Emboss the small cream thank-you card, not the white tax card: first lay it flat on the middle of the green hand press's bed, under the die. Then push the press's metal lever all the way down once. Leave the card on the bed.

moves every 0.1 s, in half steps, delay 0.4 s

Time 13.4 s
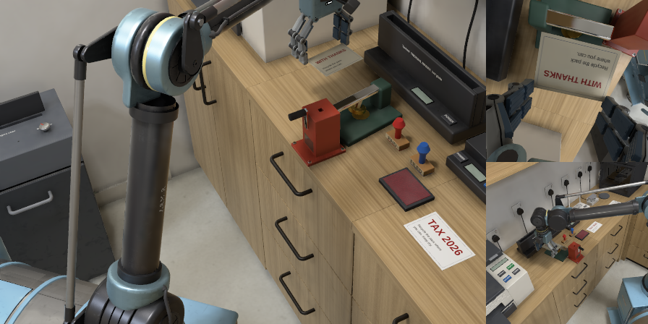C544 R527743594499600502416500446104

R497526502497500499500
R495556503
R494582506496500498500
R493590507496500498500
R494584506496500498500
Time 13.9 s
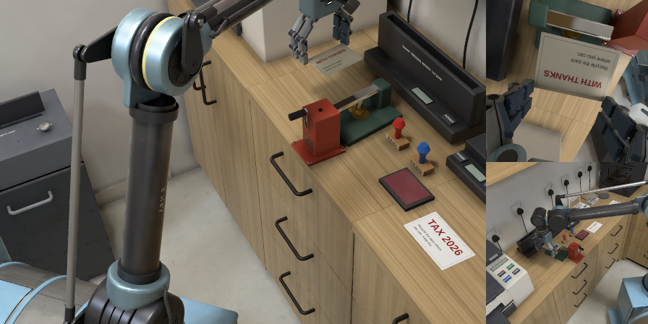C544 R527744594499600501416500446104

R498568501
R505550487
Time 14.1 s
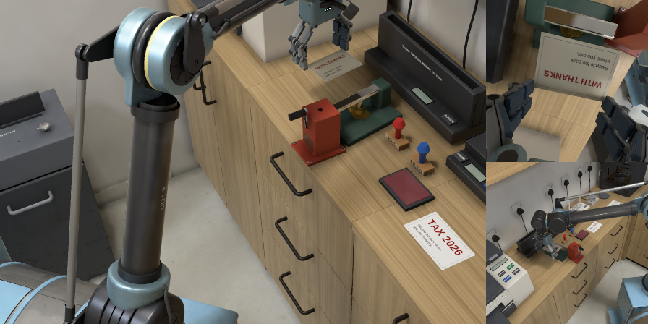C544 R527752595499600500415500447104

R515536473
R525518462
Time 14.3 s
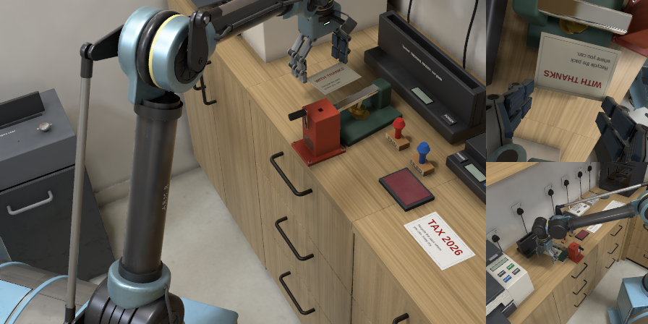C544 R526762596500600499415500447104

R529506454
R528500455500500500500
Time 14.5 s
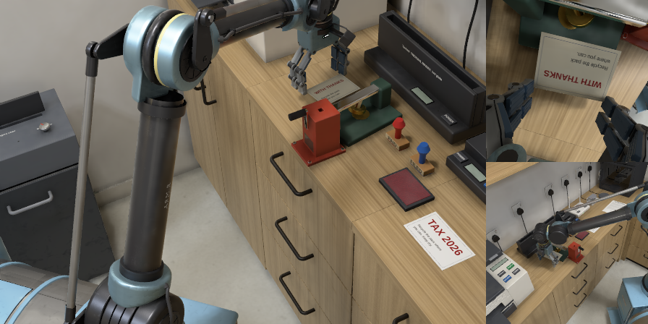C544 R526769595501600498416500447104

R522502461
R518504469500500500500
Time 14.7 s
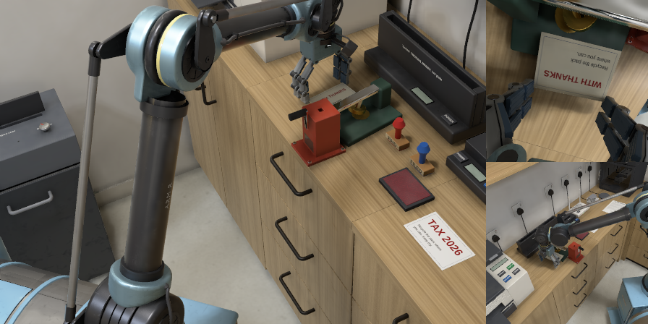C544 R529773592501600498416500446104

R513504477503500501500
R508502487
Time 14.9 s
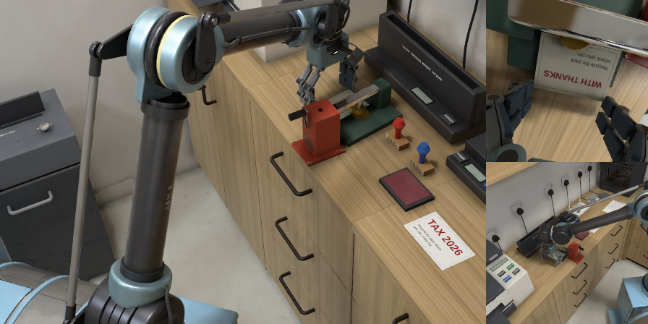C544 R532773586500600499416500446104

hold
hold
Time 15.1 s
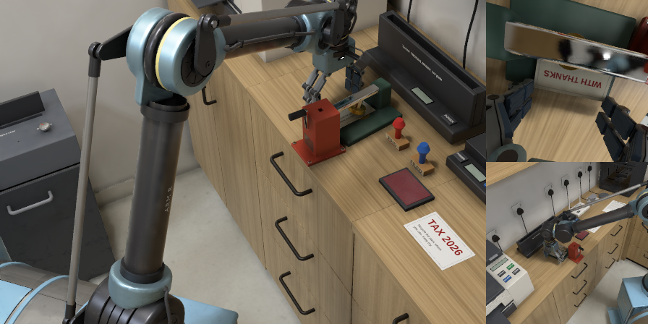C544 R534774582500600499416500446104

R498500501
R498500501498500501513
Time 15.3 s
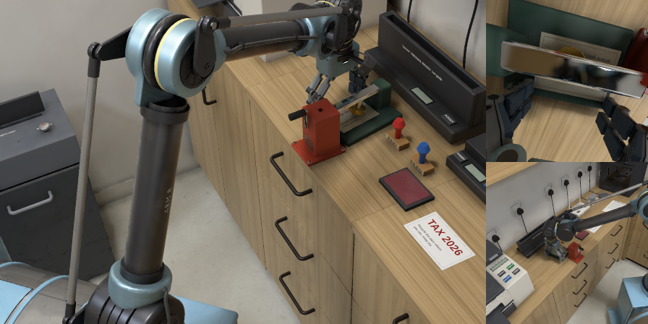C544 R536774580500600501416501446104

hold
hold
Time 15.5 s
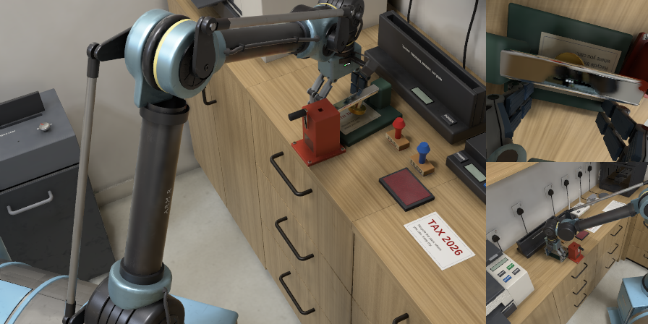C544 R536774580500600500416501446104

hold
R498496501
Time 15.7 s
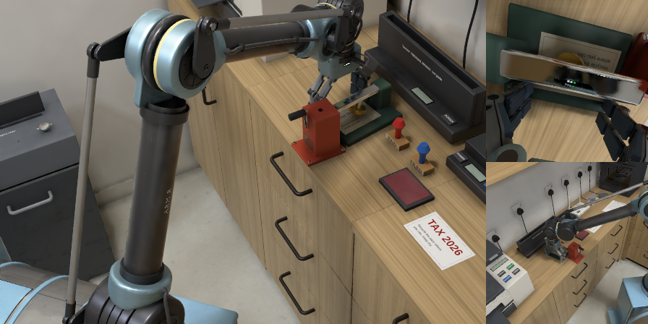C544 R536774580500600500416500446104

R497480502
R497462502
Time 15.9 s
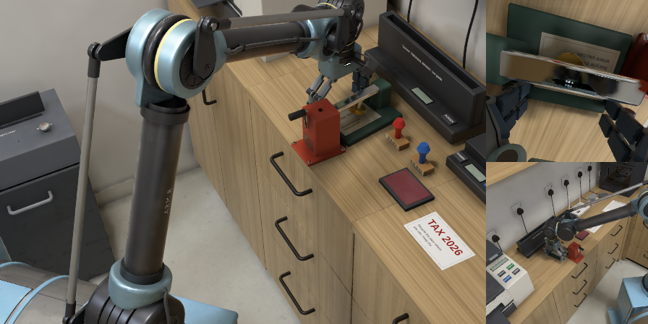C544 R536774580500600500416500446117

R497448502
R497442502
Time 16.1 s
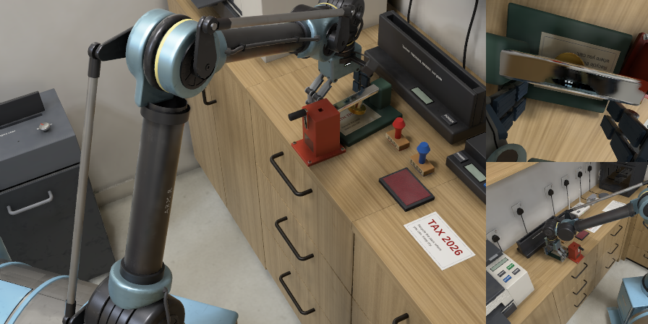C544 R536774580500600500416500446117

R496448505
R498460504
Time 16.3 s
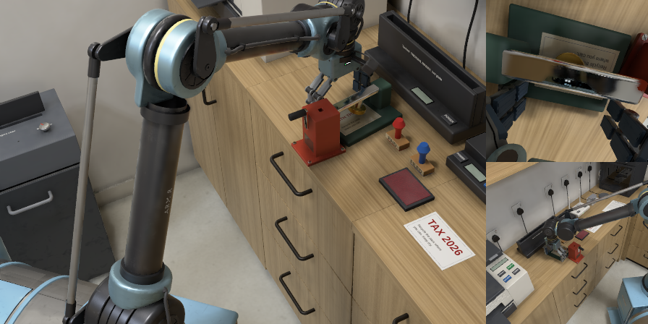C544 R536770580500600500416500446117

R498478501
R497492499
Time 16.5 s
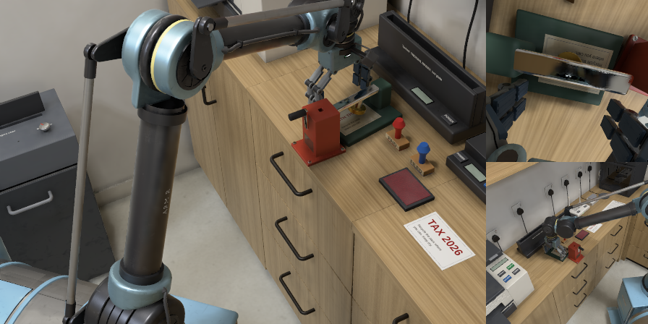C544 R536765580500600500416500446117

hold
hold
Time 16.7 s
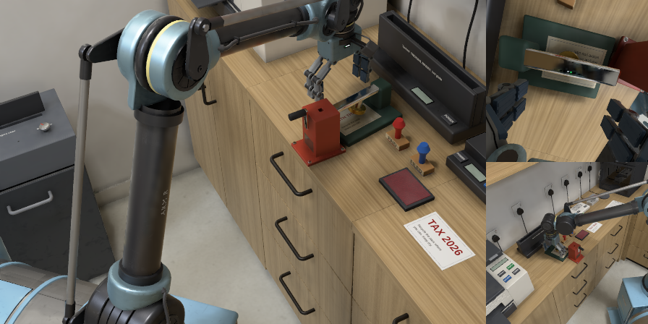C544 R536760581500600500416500446117

R498498501500500500460
R498498501500500500460
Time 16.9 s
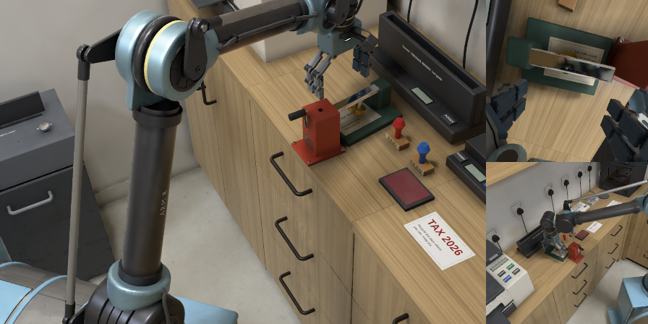C544 R536758580500600500416500446117

R498500501500500500460
R498500501500500500460
R498498501500500500460
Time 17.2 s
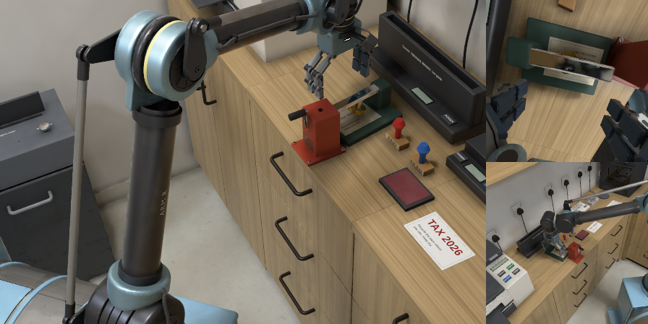C544 R536758580500600500416500446117

R498498501500500500460
R498498501500500500460
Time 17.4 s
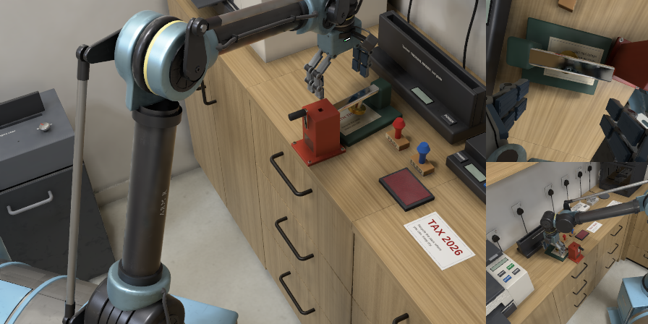C544 R536758581500600500416500446099

R498498501500500500466
hold
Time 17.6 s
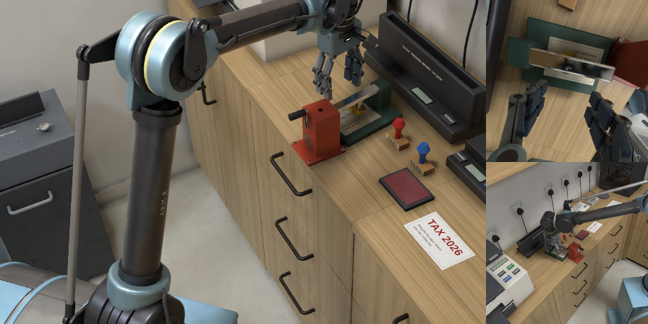C544 R536759581500600500416500446065

hold
R497496499
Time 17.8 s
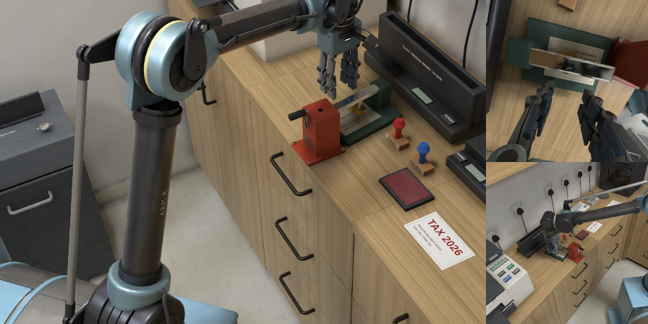C544 R536759581500600500416500446021

R497482495
R495466486
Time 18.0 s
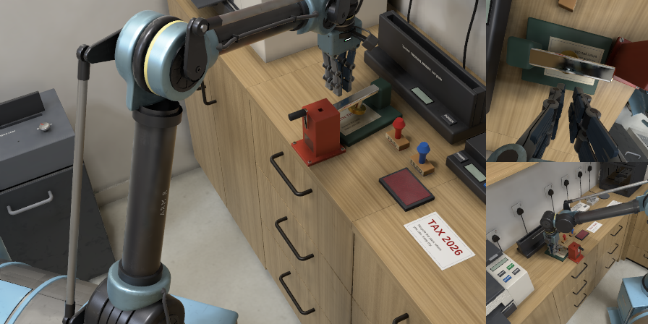C544 R536758581500600500416500446000

R494464477
R493470468
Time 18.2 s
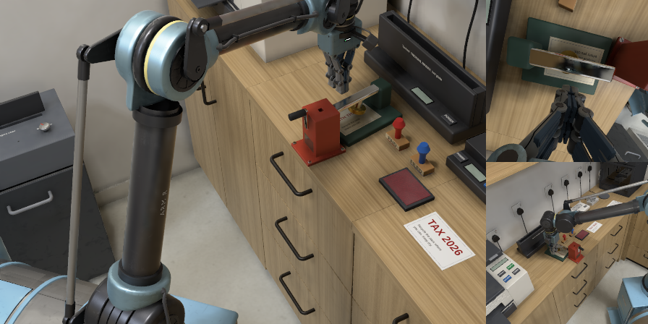C544 R536758581500600500416500446000

R493482461
R493490457
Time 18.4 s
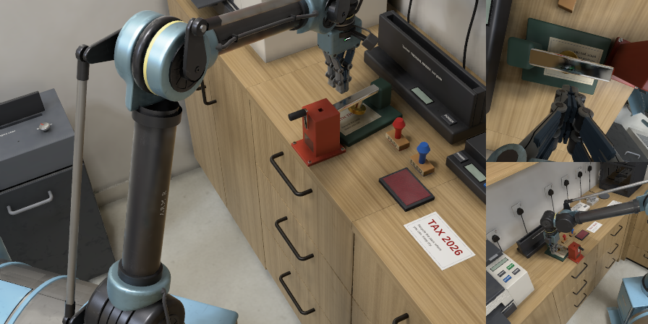C544 R536756580500600500416500446000

R493496454
R491500455
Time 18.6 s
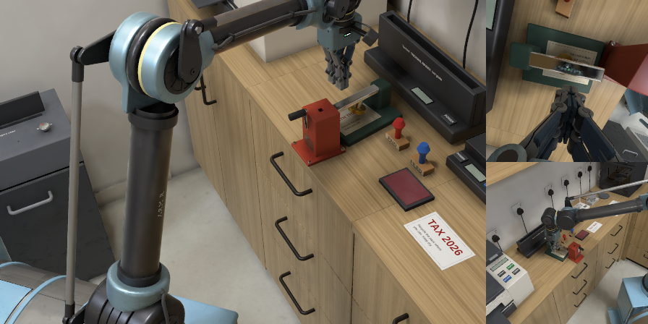C544 R535752577500600500416500446000

R491508462
R494516473
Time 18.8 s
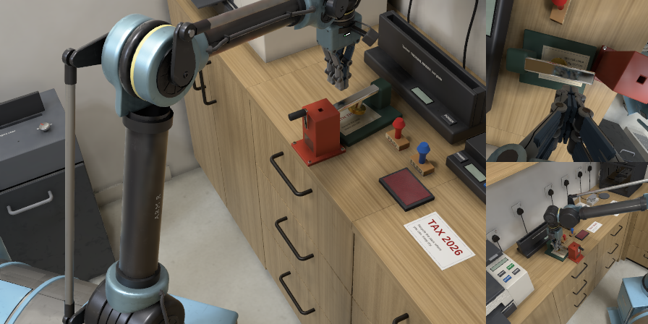C544 R535751572500600500416500446000

R497522485
R498524497
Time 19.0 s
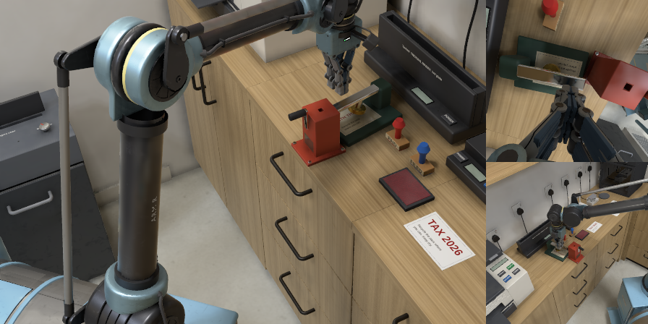C544 R534751567500600500416500446000

R498526501
R498528501
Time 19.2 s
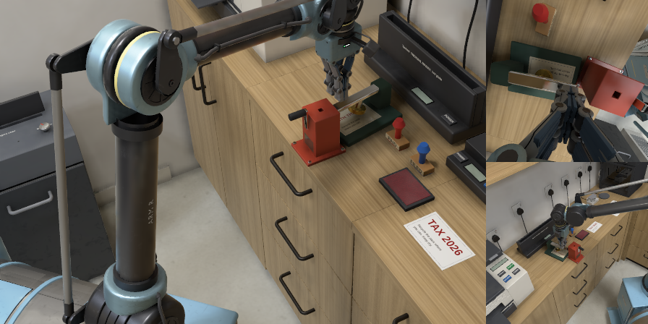C544 R533752563500600500416500446000

R499528503
R499532503
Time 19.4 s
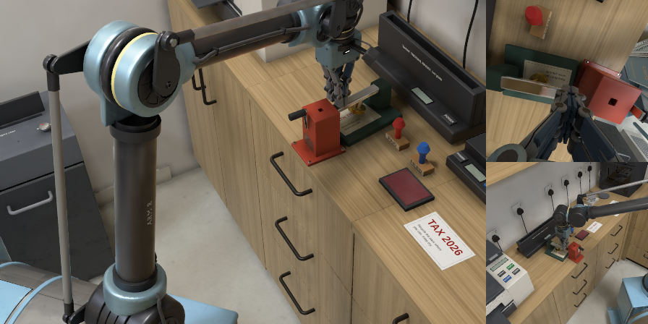C544 R533755562500600500416500446000

R501532504
R502534503
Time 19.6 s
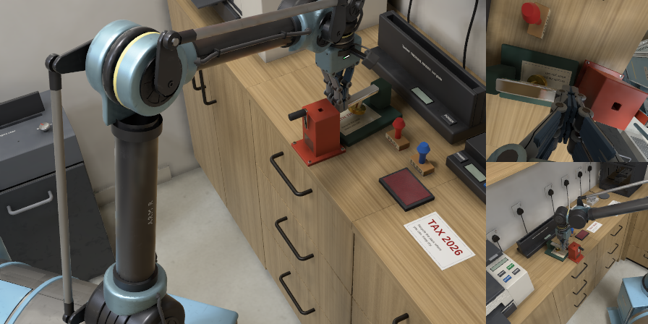C544 R533757562500600500416500446000

R502534503
R499534503
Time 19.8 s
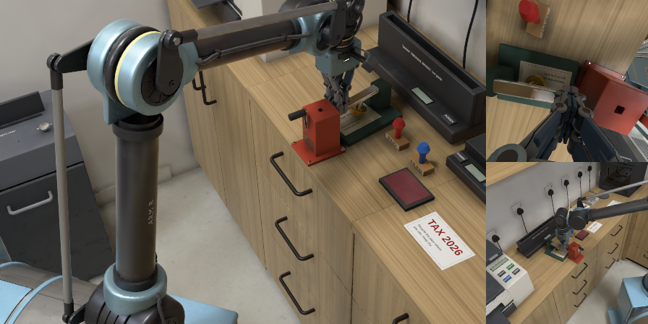C544 R533760562500600500416500446000

R499534503
R499534503
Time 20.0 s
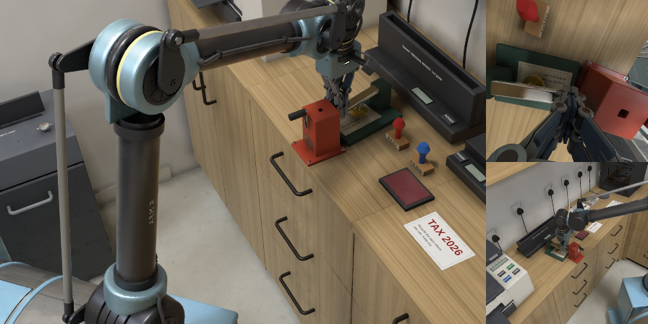C544 R533761562500600500416500446000

R499534503
R498534501
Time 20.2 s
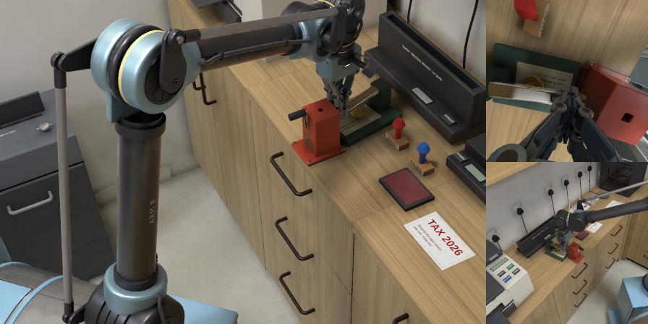C544 R533762562500600500416500446000

R498534501
R498534501
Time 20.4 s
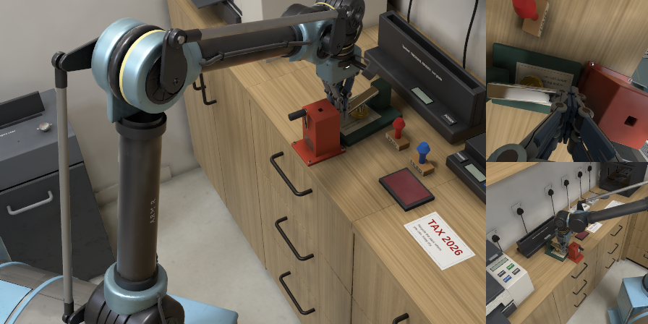C544 R534763562500600500416500446000

hold
hold
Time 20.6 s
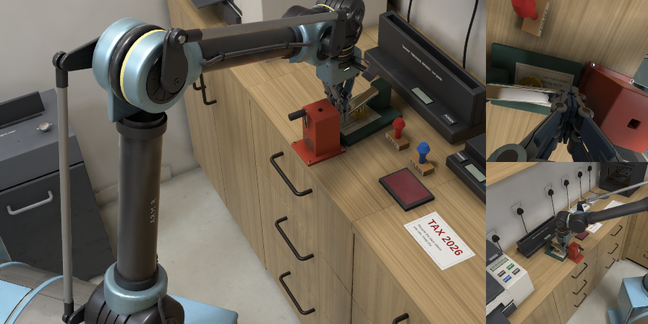C544 R534764562500600500416501446000

hold
R498536501
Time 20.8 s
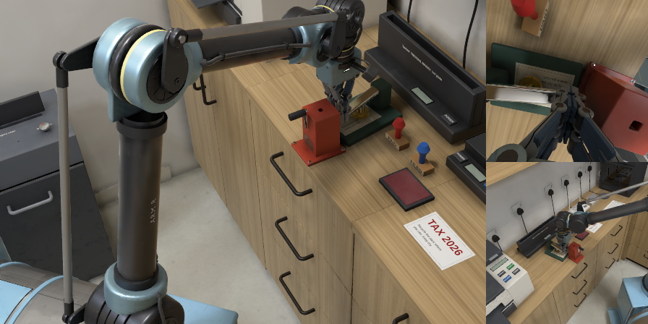C544 R534765562501600501416501446000

hold
R498538501
hold
hold
R499540503
R502540503
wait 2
R502546503
R503552505
R501502502500500500500
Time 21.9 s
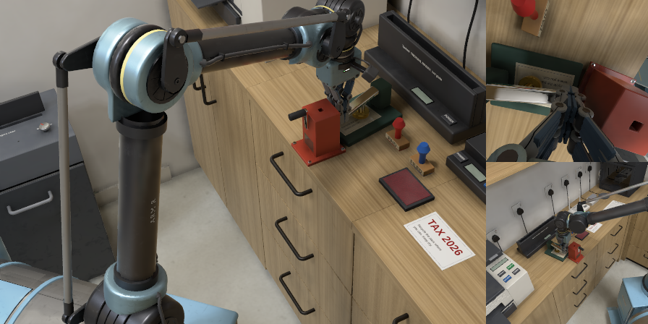C544 R534765562500600501416501446000

hold
hold
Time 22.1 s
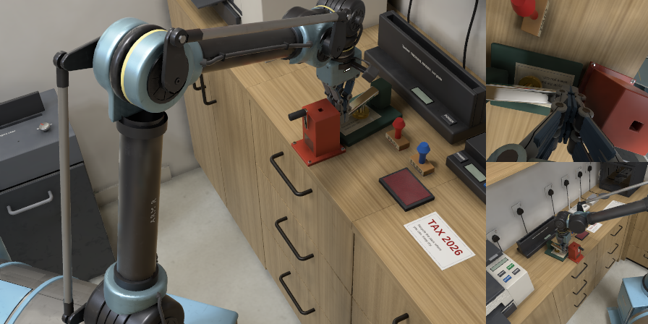C544 R534765562500600500416500446000

hold
hold
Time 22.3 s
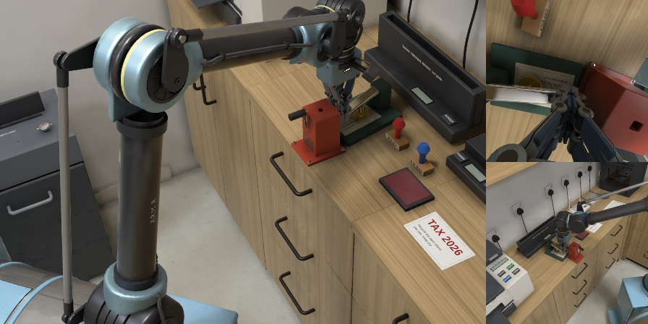C544 R534764562500600500416500446000

R502498503
R502476503
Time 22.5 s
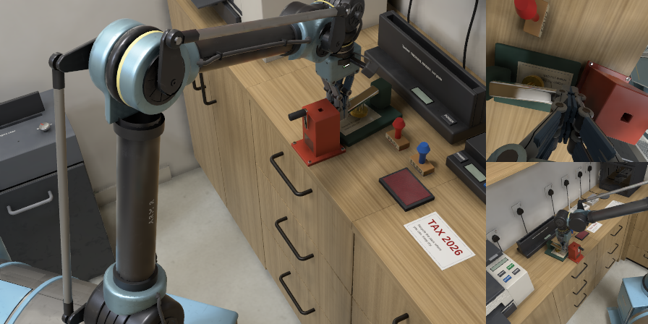C544 R533762562500600501416500446000

R505462504499502498500
R510456508
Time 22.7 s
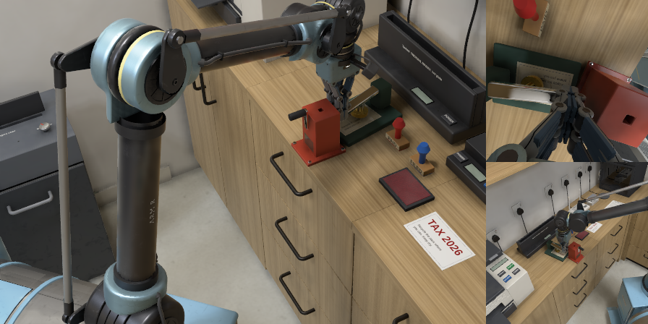C544 R533762562500600501416500446000

R512454511
R509452510
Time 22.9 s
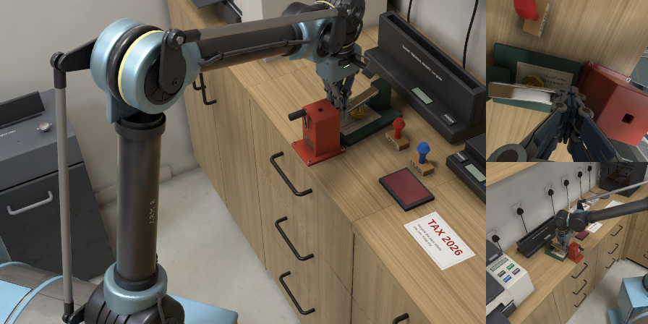C544 R533759562500600500416500446000

R506470506
hold
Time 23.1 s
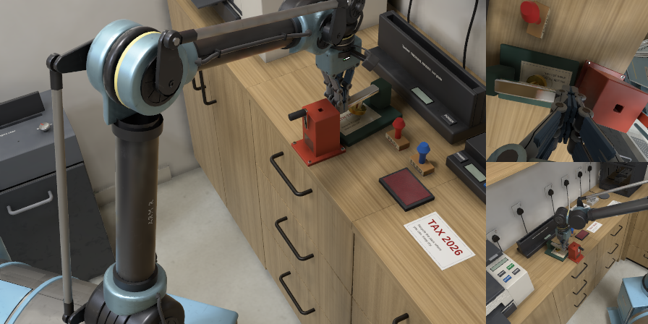C544 R534755562500600500415500447000

hold
hold
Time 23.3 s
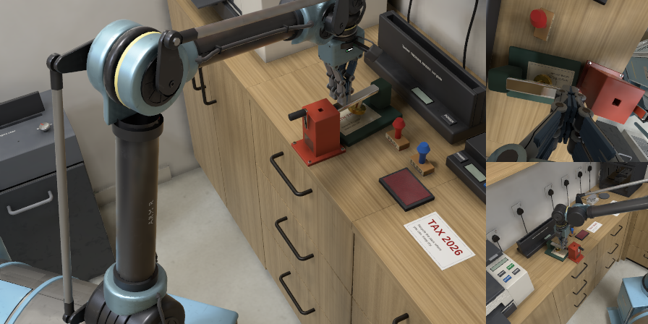C544 R536750564500600500415500447000

R493466504500500500540
R487436509500500500540
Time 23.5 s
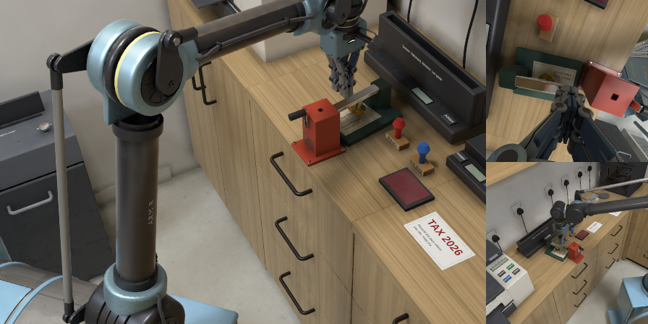C544 R536748564500600500415500447000

R463430513500500500540
R438440515500500500540
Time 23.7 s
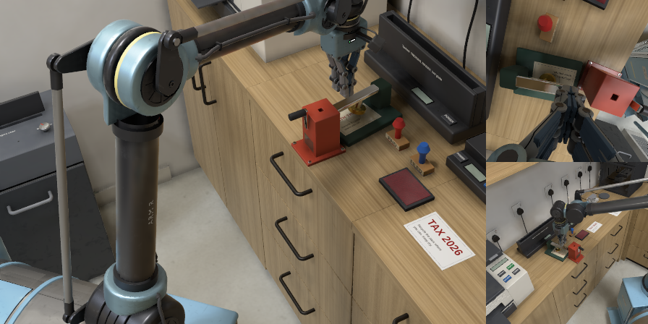C544 R536748564500600500415500447000

R430452514500498500540
R438468513500500500540
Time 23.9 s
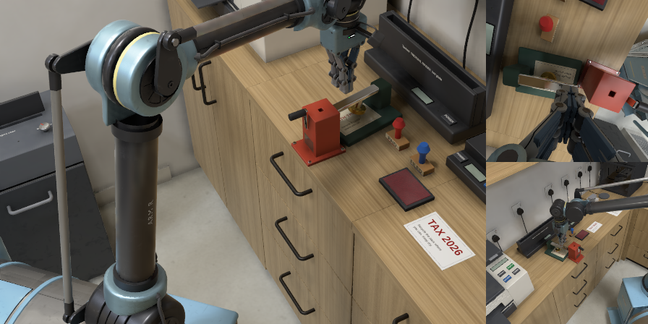C544 R535741565500600500415500447011

R464484507500500500540
R488494503500500500535
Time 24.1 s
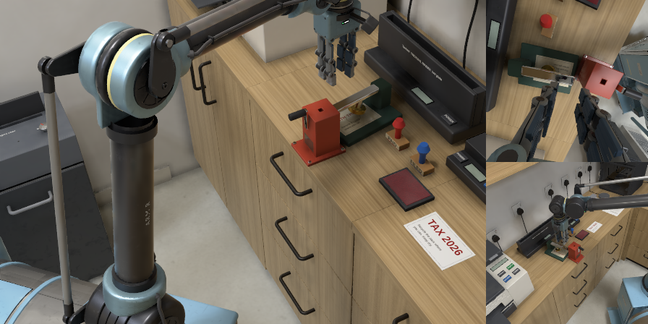C544 R527733567500600500415500447054

hold
R498500501
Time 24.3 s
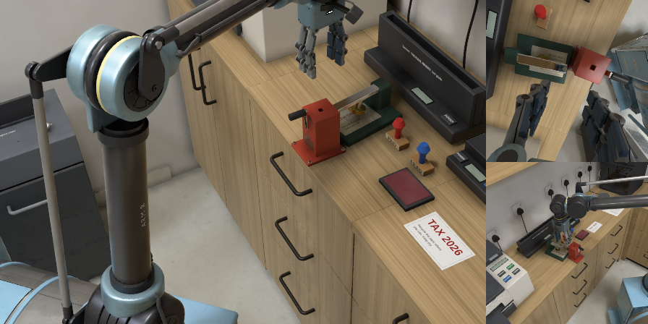C544 R522731567500600500415500447085

hold
hold
